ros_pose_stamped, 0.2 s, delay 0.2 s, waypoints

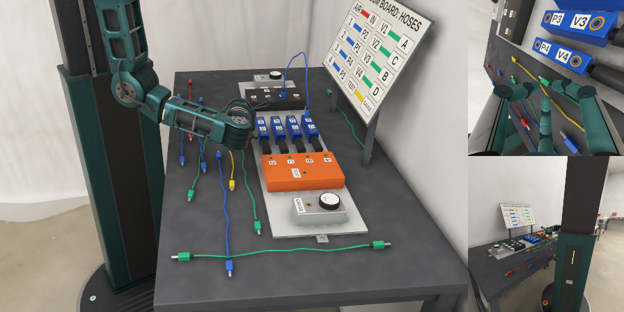R 103 296 49, -59 41 -69, 57 -40 -72, 25, tips 0 -21 152, 18 10 152, -17 10 152. Base. Camera 1010 -271 647, -72 43 -54, 52 86 0
pose: {position: {x: 0.1033, y: 0.2956, z: 0.0486}, orientation: {x: -0.816, y: -0.426, z: 0.182, w: 0.347}}
gripper: {position: 0.0246}
thumb: {thumb_x: 0.0000, thumb_y: -0.0209, thumb_z: 0.1522}
index: {index_x: 0.0180, index_y: 0.0104, index_z: 0.1523}
middle: {middle_x: -0.0174, middle_y: 0.0101, middle_z: 0.1519}
base: {forward: 0.0000, left: 0.0000, turn_left: 0.000}

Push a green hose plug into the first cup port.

pose: {position: {x: 0.0927, y: 0.3008, z: 0.0405}, orientation: {x: -0.815, y: -0.428, z: 0.177, w: 0.348}}
gripper: {position: 0.0239}
thumb: {thumb_x: 0.0000, thumb_y: -0.0203, thumb_z: 0.1523}
index: {index_x: 0.0182, index_y: 0.0103, index_z: 0.1518}
middle: {middle_x: -0.0180, middle_y: 0.0096, middle_z: 0.1520}
base: {forward: 0.0003, left: 0.0000, turn_left: 0.000}
